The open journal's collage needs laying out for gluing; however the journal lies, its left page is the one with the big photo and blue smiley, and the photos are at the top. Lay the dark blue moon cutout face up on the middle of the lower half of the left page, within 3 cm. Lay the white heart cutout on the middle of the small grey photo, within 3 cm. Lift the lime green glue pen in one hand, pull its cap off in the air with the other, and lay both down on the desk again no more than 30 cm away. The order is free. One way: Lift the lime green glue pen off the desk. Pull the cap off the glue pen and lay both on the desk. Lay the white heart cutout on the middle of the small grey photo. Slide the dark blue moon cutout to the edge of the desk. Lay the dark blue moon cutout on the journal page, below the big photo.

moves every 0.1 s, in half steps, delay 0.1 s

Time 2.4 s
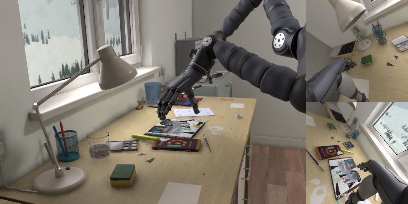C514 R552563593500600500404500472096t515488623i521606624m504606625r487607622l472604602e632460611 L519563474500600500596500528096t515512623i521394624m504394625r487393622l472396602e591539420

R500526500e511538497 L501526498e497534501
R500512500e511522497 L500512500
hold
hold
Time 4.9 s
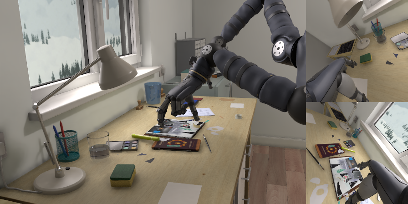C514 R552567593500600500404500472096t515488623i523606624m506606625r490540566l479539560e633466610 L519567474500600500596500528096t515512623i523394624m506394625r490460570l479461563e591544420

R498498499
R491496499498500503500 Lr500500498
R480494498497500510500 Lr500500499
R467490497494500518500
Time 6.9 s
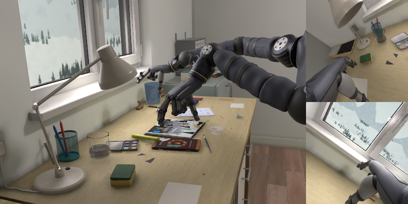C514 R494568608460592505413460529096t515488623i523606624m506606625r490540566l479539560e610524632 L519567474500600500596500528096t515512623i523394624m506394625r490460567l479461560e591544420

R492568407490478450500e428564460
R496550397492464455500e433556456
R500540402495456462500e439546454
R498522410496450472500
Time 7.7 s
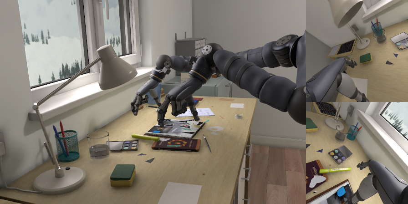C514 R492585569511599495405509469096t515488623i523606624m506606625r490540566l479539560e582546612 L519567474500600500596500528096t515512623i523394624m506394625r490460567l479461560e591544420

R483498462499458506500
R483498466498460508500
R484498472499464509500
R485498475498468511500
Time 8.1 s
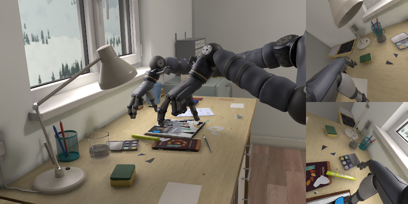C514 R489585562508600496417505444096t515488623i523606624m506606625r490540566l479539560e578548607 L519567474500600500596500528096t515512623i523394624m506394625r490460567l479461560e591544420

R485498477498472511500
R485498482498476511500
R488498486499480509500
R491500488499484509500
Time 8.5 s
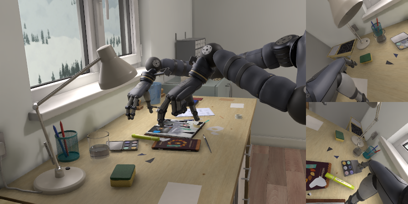C514 R485585558501600496430498428096t515488623i523606624m506606625r490540566l479539560e574549602 L519567474500600500596500528096t515512623i523394624m506394625r490460567l479461560e591544420

R494500490500488507500
R495498492500492504500
R498498496
hold
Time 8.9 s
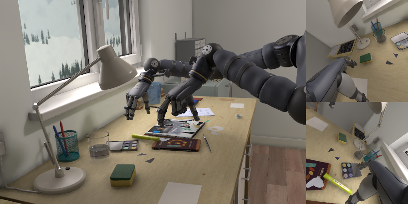C514 R484585555497600496437495423096t515488623i523606624m506606625r490540566l479539560e573550600 L519567474500600500596500528096t515512623i523394624m506394625r490460567l479461560e591544420

R500500500500500500500
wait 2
R500504500t500505501i500492501m500495500 L505500499t500495501i500508501m500505500
R502508501t500512501i500485501m500488500 L509500496501500498500t500488501i500515501m500512500
R502508501t500512501i501486501m500488500 L512498495t500488501i501514501m500512500
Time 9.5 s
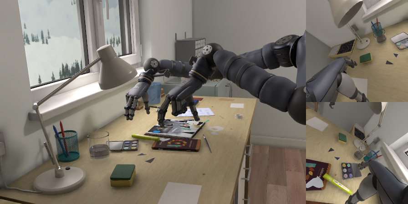C514 R483585556497600496437495423096t515489623i523603625m506605625r490540566l479539560e573550600 L519567474500600500596500528096t515511623i523397625m506395625r490460567l479461560e591544420

R500508500t500513500i501489500m500488500 L512498495499500497500t500487500i501511500m500512500
R501508498t500512500i500489500m500488500 L509500496t500488500i500511500m500512500
R501510498t500513500i500489500m500488500 L509500496501500498500t500487500i500511500m500512500
R500510500t500513500i500489500m500488500 L509500496t500487500i500510500m500512500
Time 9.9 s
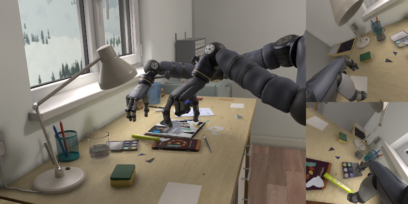C514 R484587555497600496437495423067t515505624i524586626m506589625r490540566l479539560e573551600 L522567473502600500596498528067t515495624i524415626m506411625r490460567l479461560e592544418

R500510500t500511500i500495500m500488500 L509500496501500498500t500496500i500505500m500505500
R500508500t500503500i500495500m500495500 L511500497t500497500i500504500m500505500e502492489
R500508500t500502500m500496500 L511500497500500496500t500497500i500502500m500504500e503490488
R501508498t500502500 L509498496t500501500m500501500e502488489
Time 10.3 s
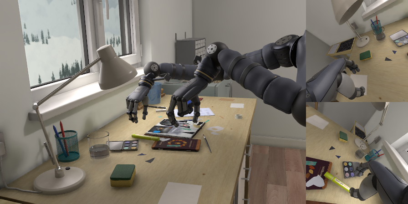C514 R483590556497600496437495423042t515518624i524575626m506575625r490540566l479539560e573552599 L524567472503600501596497528046t515485624i524424626m506422625r490460567l479461560e592544416

R501508498t501516497i499492498m500491498r500500498l500500498 L510500494501500498500t500491499i499505499m500504499r500500498l500499499e503490488
R500508500t500503499i500497499m500498499r500500499l500500499 L512500495501500498500t500498500i500500499m500501500r500500499e504492486
R502508501t500498500i500501500m500501500r500500501l500500501 L511500497i500499500
R502510501r500500501l500500501 L509498496501500498500r500500501
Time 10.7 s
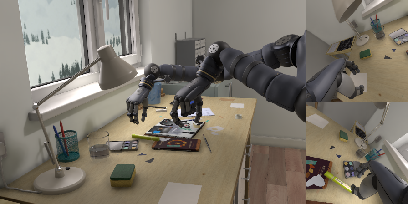C514 R483591556497600496437495423027t516527623i523569624m506569624r490540565l479539558e574552599 L526567471505600502596495528038t515479624i523428625m506426625r490460565l479461559e593542414

R500508500 L509500496e502488489
R501508498 L511500497499500497500e502486489
R501510498 L511498497e503486488
R500510500 L511500497502500497500
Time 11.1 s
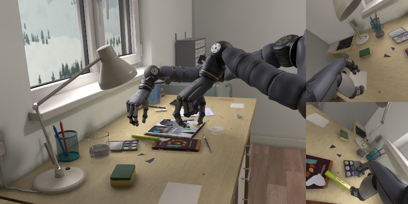C514 R484593556497600496437495423037t515521624i524573625m506573625r490540566l479539559e574553599 L529567470506600502596494528041t515481624i524425625m506425625r490460566l479461559e593540412

R500508500 L509500496
R500508500 L509500496
R500508500 L509500496499500497500
hold
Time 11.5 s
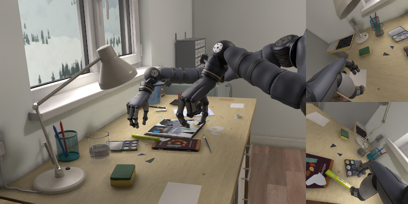C514 R484596556497600496437495423037t515521624i524573625m506573625r490540566l479539559e574554599 L531567470508600502596492528041t515481624i524425625m506425625r490460566l479461559e594540410

L503498499
hold
hold
R497514505t500504500i500496500m500496500
R494528510t500506500i500498500m500498500
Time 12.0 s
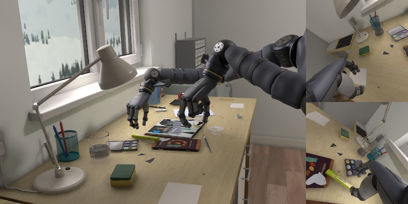C514 R484596556497600496437495423037t515521624i524572625m506573625r490540566l479539559e574554599 L532567470509600502596491528041t515481624i524425625m506425625r490460566l479461559e594540410

R492536509t501520495i499491498m500491497r500500497l500500498
R492534509t500504500i500498500m500498500r500500499l501500500
R497528505499500502500t501515496i499491498m500491498r500500498l500500499 L500500500
R499522502t499491503i501502501m500502502r500500502l500500501
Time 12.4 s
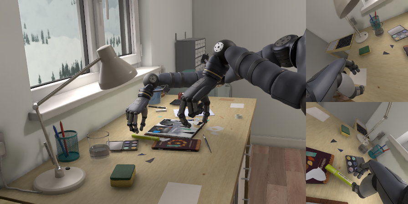C514 R482603558497600496437495423017t516534622i523566624m506566623r490540565l479539558e573556597 L532567470509600502596491528041t515481624i524425625m506425625r490460566l479461559e594540410

R500512500
R500504500
hold
Ri500501500m500501500
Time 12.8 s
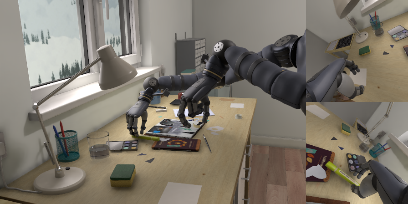C514 R482606558496600495437494423026t515527625i524567625m506567625r490540566l478539559e574558596 L532567470509600502596491528041t515481624i524425625m506425625r490460566l479461559e594540410

R500500500t500499500m500501500
R500510500
R500518500i500501500
R500514500
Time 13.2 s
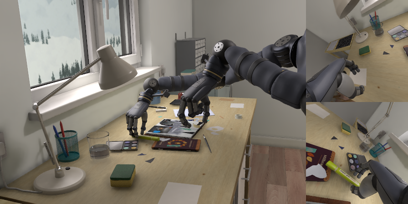C514 R482608558496600496437494423028t515525625i524568625m506569625r490540566l478539559e574558595 L532567470509600502596491528041t515481624i524425625m506425625r490460566l479461559e594540410

hold
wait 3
R501502498
R501506498
R500508500
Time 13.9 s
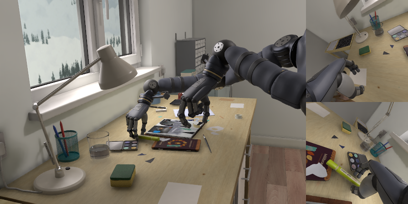C514 R482609558496600496437494423029t515525625i524569625m506569625r490540566l478539559e574559595 L532567470509600502596491528041t515481624i524425625m506425625r490460566l479461559e594540410

R500508500
R500510500
R500514500
R500500500
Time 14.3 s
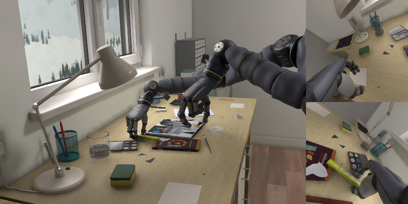C514 R482610558496600495437494423029t515525625i524569625m506569625r490540566l478539559e574559595 L532567470508600502596491528041t515481624i524425625m506425625r490460566l479461559e594540410

hold
hold
hold
hold
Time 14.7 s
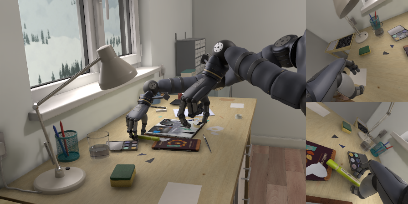C514 R482610558496600496437494423029t515525625i524569625m506569625r490540566l478539559e574559595 L532567470509600502596491528041t515481624i524425625m506425625r490460566l479461559e594540410

hold
R499500502t500506500i500496500m500495500
R501500503501500498500
Rt500506500i500495500m500495500
Rt500506500i500495500m500495500
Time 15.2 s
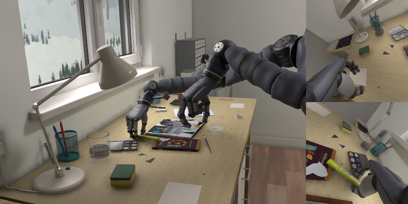C514 R482610558497600496437495423022t515529625i524566625m506565625r490540566l478539559e574559595 L532567470508600502596491528041t515481624i524425625m506425625r490460566l479461559e594540410

Rt500505500i500495500m500495500
Rt500506500i500495500m500495500
Rt500500499i500495500m500500499
Rt501506498i499499499m500497498r500500499
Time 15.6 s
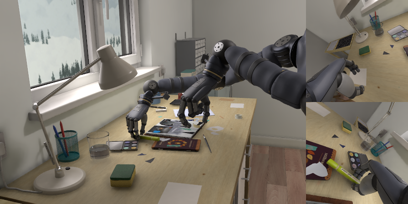C514 R482610558497600496437495423013t515533625i524561626m506561626r490540566l478539559e573559595 L532567470508600502596491528041t515481624i524425625m506425625r490460566l479461559e594540410

Rt501512496i499497498m500495497r500500498l500500498
Rt502517495i499496498m500493498r500500497l501500497
Rt501515495i499494498r500500497
Rt501514496r500500497l501501497
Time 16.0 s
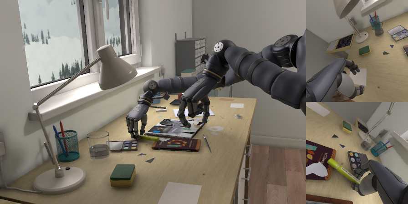C514 R482610558497600496437495423012t515534624i524561625m506561625r490540564l479539557e573559595 L532567470509600502596491528041t515481624i524425625m506425625r490460566l479461559e594540410

R500496500m499493497r500500497 L500500500
R500478500r500500497l500500498 L499508506
R501458498500502500500r500500497l500500498 L499514513
R509448489499504502500 L500516516
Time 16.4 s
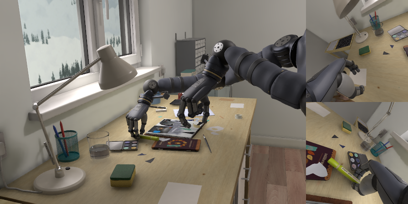C514 R482607558497600496437495423012t515534625i524561625m506560625r490540560l479540554e574557596 L531568471509600502596491528041t515481624i524425625m506425625r490460566l479461559e594540411

R518450481497506505500r500501497l500501498 L500518516
R533458464495514509500 L499518518
R546466446490520513500 L499518518
R556472438489522514500r499501499l500501499 L500516516
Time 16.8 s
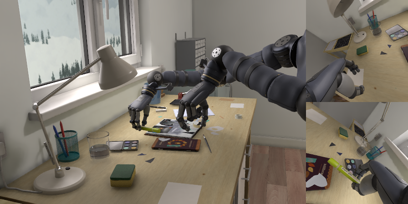C514 R487597552491599494431490429012t515534625i524561625m506560625r491541557l479541552e580557605 L531572475509600502596491528041t515481624i524425625m506425625r490460566l479461559e593542414

R558476434489524514500 L499514513
R557478431489522514500 L500508507
R557478431488522516500r500502499
R557476431488522516500 L500500500
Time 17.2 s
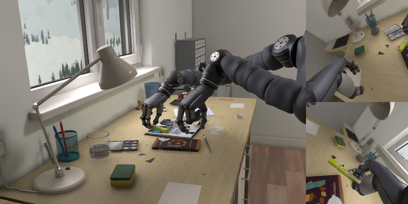C514 R499591537478597489422475442012t515534625i524561625m506560625r490541557l478542551e588559611 L531574477509600502596491528041t515481624i524425625m506425625r490460566l479461559e592543416

R559476433489522514500
R556478433489524514500 L500500500
R555478435489524514500
R555478435491524515500
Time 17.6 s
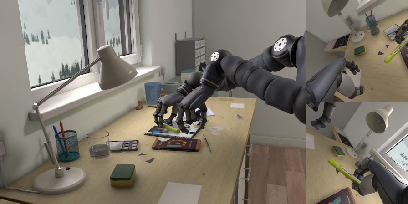C514 R510587524466593486417463457012t515534625i524561625m506560625r490543556l478542551e590566608 L531574477509600502596491528041t515481624i524425625m506425625r490460566l479461559e592543416

R551478437491522515500
R540482452493518512500t500513495
R527488467495512509500
R514494485
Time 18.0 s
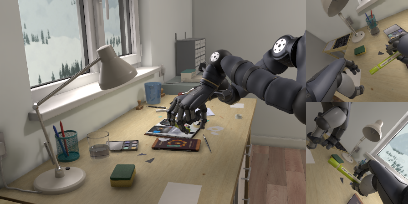C514 R520582511454588486416452474011t515534625i524561625m506560625r490543556l478542551e591579596 L531574477509600502596491528041t515481624i524425625m506425625r490460566l479461559e592543416

hold
R500500500500500500500
hold
hold
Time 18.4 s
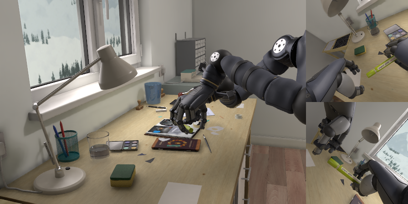C514 R522581509452587486417450476012t515534624i524561625m506560625r490543556l478542551e591581594 L531574477509600502596491528041t515481624i524425625m506425625r490460566l479461559e592543416

Rt501517495i499493498m500492497 L495504520496498500500t500499500
Rt502526490i498488496m500488494r500500501 L492510542489496498500t500493499i500503499m500503499r500500499
Rt503530487i498486495m499485493 L492514549488496497500t500499500i500501500m500501500r499500500
Rt503530487m499485493r499500500 L492516542490496497500t500492499i500504500m500504499r500500499
